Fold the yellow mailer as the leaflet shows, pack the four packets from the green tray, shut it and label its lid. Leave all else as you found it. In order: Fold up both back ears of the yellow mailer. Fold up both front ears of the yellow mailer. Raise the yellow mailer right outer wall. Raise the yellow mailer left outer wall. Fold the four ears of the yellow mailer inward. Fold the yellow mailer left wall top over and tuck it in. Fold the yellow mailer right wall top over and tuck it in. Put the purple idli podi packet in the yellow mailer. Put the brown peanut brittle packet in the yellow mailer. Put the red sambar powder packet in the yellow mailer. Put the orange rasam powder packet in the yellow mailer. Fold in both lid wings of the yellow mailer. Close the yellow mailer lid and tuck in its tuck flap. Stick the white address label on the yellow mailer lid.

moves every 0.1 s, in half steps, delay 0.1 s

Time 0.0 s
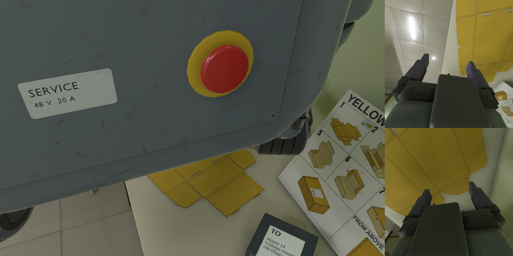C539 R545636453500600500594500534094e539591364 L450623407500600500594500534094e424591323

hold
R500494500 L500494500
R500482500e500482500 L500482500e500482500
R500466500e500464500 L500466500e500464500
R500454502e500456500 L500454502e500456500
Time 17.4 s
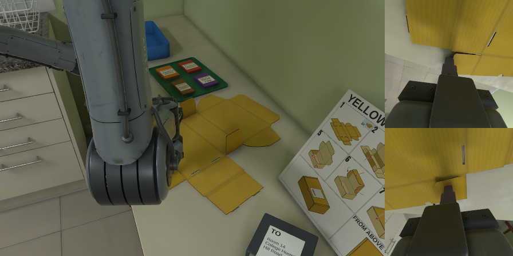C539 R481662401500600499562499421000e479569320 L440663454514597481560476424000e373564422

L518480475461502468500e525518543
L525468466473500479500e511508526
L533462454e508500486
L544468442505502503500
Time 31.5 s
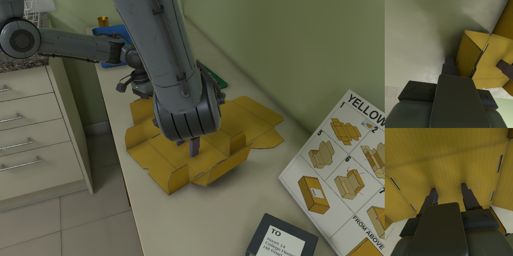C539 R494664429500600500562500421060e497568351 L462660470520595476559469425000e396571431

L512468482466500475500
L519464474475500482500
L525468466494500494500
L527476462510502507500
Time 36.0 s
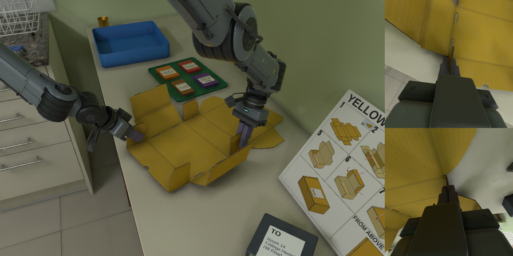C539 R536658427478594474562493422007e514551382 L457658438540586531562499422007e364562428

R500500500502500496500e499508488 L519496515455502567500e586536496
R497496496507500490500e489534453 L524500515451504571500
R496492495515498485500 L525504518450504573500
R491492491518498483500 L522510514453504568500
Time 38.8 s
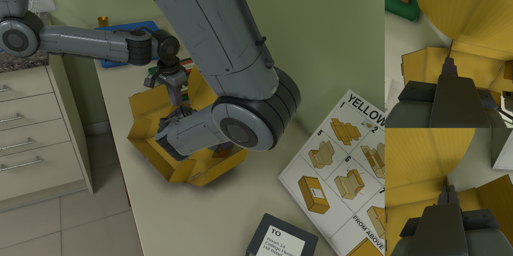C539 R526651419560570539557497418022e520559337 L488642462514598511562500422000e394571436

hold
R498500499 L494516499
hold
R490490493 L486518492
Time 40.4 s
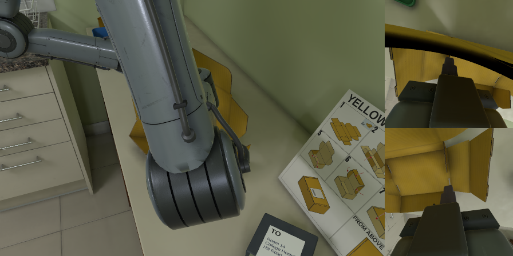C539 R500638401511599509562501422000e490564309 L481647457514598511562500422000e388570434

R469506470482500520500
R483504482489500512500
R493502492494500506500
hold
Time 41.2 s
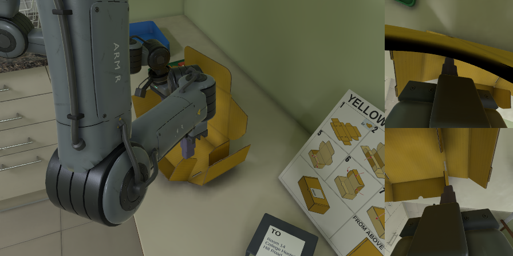C539 R495638396500600500562500422000e471567314 L481647457514598511562500422000e388570434

R493512512500510500500
R499516511
R506518506
R512514507
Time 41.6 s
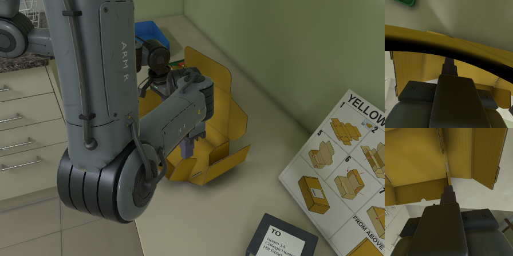C539 R495641398500600500558500419000e475568315 L481647457514598511562500422000e388570434

R518512512
R528518519
R535524523
R535530523
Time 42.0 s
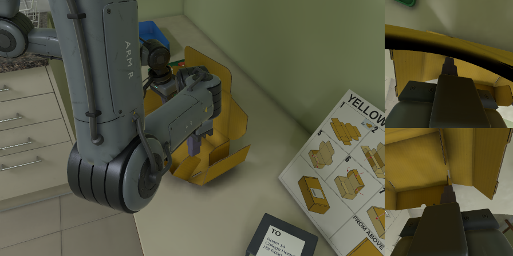C539 R502643403500600501558501419000e476569321 L481647457514598511562500422000e388570434

R534534521
R529536518
R525536513498500499500
R513530505
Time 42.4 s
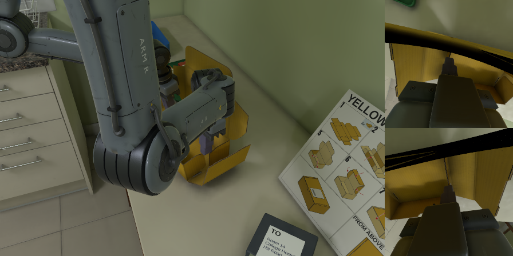C539 R509648408500600501558500419000e482570328 L481647457514598511562500422000e388570434

R501520498e521498502
R498518495
hold
R499518493
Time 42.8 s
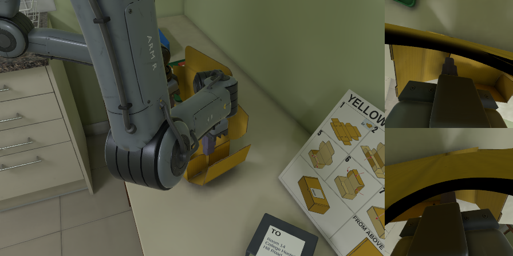C539 R510649409500600501558500419000e484570328 L481647457514598511562500422000e388570434

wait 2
L493458501502492492500
L489414503504482484540
L478402520504478480540
L468414539503476477540e431478497
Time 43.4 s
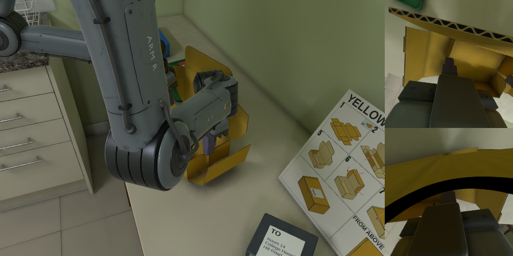C539 R510649409500600501558500419000e484570328 L480635458521597515569496427000e379568435

L452442561503476477540e433472451
L442468580505478478540e451470404
L432494586507478479533e472468390
L428512584506478480500e487472414
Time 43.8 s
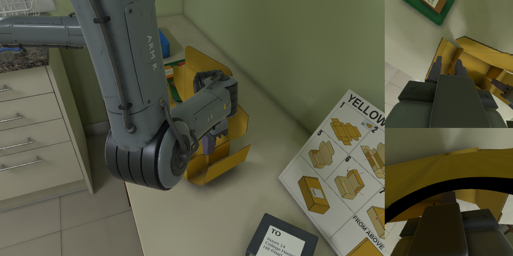C539 R510649409500600501558500419000e484570328 L469624473535591522578485440049e369562419

L433530575504480480500e493482453
L441550564503484481500e494492486
L464578538503490490500
L494590503502496496500
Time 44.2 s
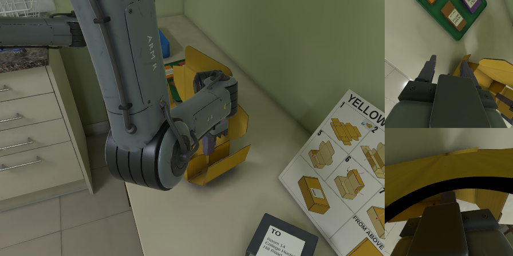C539 R510649409500600501558500419000e484570328 L455633488543585530583475451061e369560413

L534556453
L563512411
L571502397
L562508409
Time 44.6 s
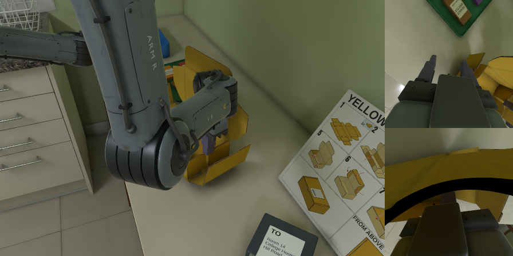C539 R510649409500600501558500419000e484570328 L464643476544584531583475451061e375560407

L550512427
L543514441e522504493
L535512451503506504500e509510516
L533512459508514506500e509514521
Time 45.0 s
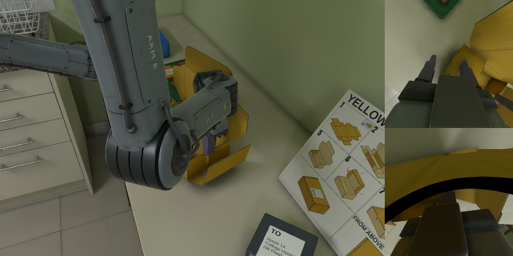C539 R510649409500600501558500419000e484570328 L475645461544584531583475451061e379561405

L529522470512526511500
L523532483518534514500
L512538499519538515500
L505544507517536516500
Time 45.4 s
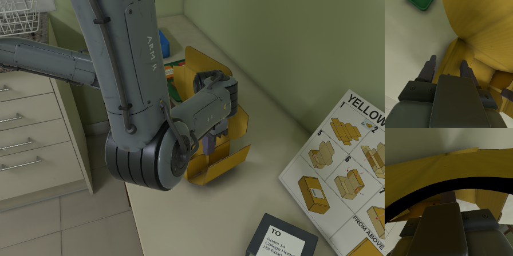C539 R510649409500600501558500419000e484570328 L481650455544584532573488433061e381564412

L501546514511528522500
L503544515507520526500
L503532511503512520500
L502520505501504507460
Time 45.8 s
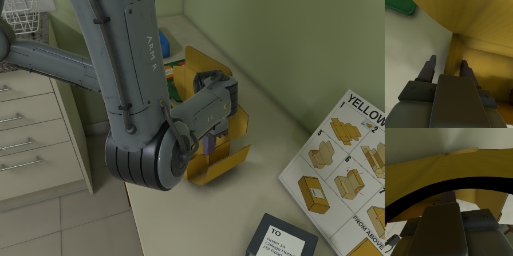C539 R510649409500600501558500419000e484570328 L482659458536588530559503419061e387568420

L497510501501500503460
L498502499500500500460
L500500500500500500500
hold
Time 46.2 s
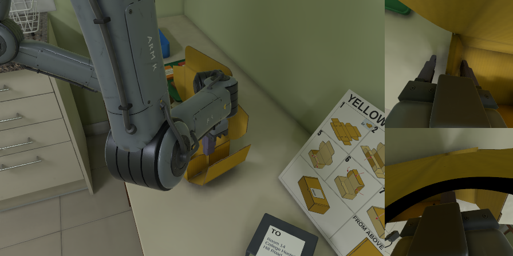C539 R510649409500600501558500419000e484570328 L482661458535589529558504419056e388568420

L497500505502498501460
L491500513502498501465
hold
hold
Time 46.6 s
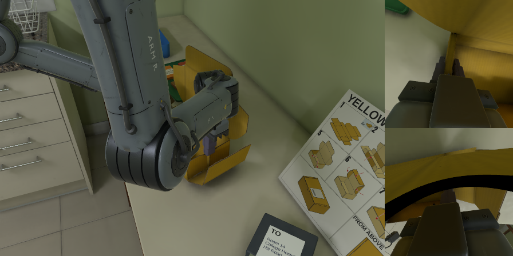C539 R510649409500600501558500419000e484570328 L482660458536589528558502419014e388568420

hold
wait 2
L498500499
hold
hold
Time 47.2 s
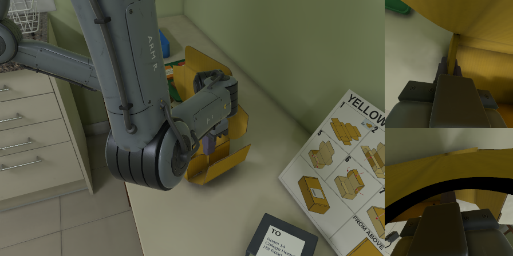C539 R510649409501600501558500419000e484570328 L482660458536589528558503419013e388568420

hold
hold
L498500499
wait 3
L498506499504500502508
L498510499
L498512499505500503500
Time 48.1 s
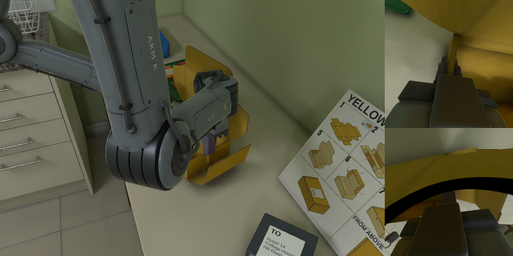C539 R510649409500600501558500419000e484570328 L482660458536589528558502419013e388568420

L498514499
L498518499507500504508
L498520499506500506500
L499520497
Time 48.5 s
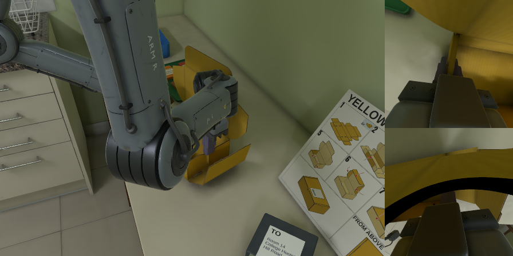C539 R510649409500600501558500419000e484570328 L482661459534589530558505419016e389568420

L499520497504500502508
hold
L501518498503500499500
L502514496498498495500
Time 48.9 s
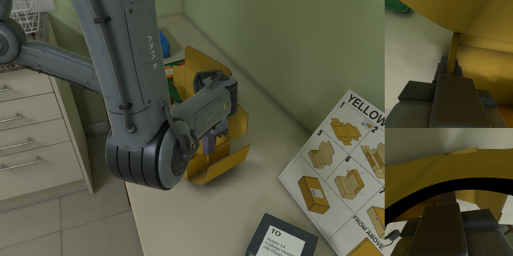C539 R510649409501600501558500419000e484570328 L482662459533590530558506419016e389568420

L503512495494498490500
L502512496496500491508
hold
L500512500
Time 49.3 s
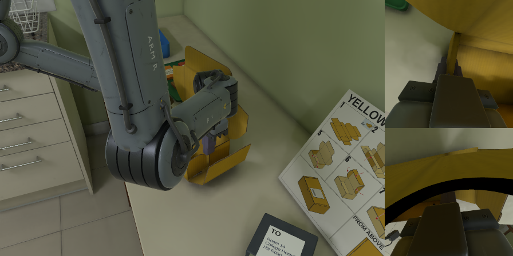C539 R510649409500600501558501419000e484570328 L482662458536590526559500419015e388568420

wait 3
L500512500502502496508
hold
hold
R503470490508510493500 L501512498502502496490
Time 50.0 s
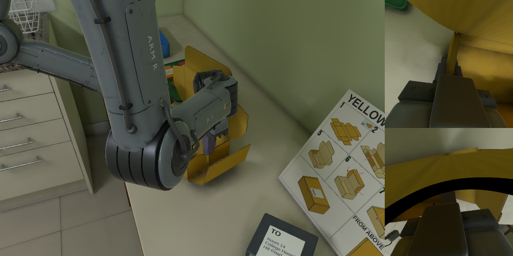C539 R510649409500600501558501419000e484570328 L482662458536590526559500419015e388568420

R509422487517522484540
R524396481522526480540 L501512498504502497493
R537402470524526481540 L501512498504502497493
R554430445524526481540 L501512498502502496493
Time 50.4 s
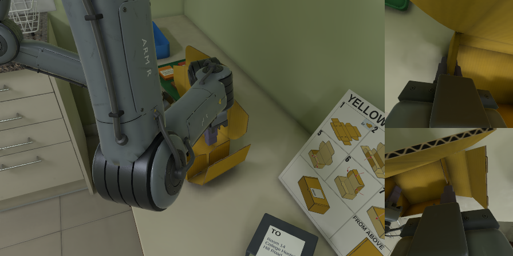C539 R513632406513598513545506411005e484566312 L482662458535590526559500419013e388568420

R567460425524526481540e584426377
R572488411522526480534e601404379
R567508409522524480500e577402398
R557528410521522482500
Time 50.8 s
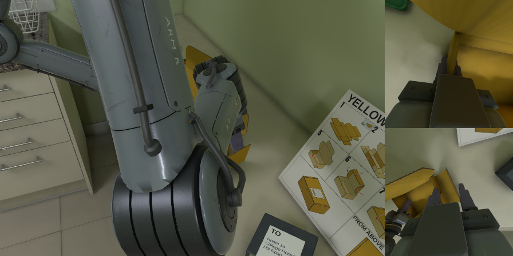C539 R527625390531592525529516406060e501548287 L482662458536590526558500419013e388568420

R549546420520520484500
R531576451513514489500
R505594487
R465560545e467558550 L500512500502500496500
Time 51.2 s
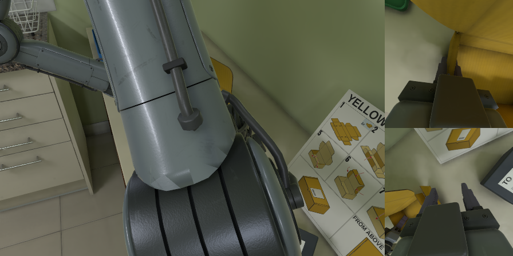C539 R536638376543585531519525405060e499546284 L482662458536590526558500419013e388568420

R435514588e464562563
R429500600e462562571
R435508588e463556573
R447514569e470544565
